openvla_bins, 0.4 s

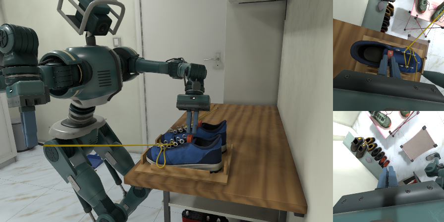R -287 62 540, 10 99 6, -67 2 75, 4. L 85 66 869, -10 97 -21, -96 -4 28, 7. Base. Camera 435, -3 -96 -27

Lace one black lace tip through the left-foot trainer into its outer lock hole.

81 122 82 118 129 142 1 128 128 128 128 128 128 20 128 128 128
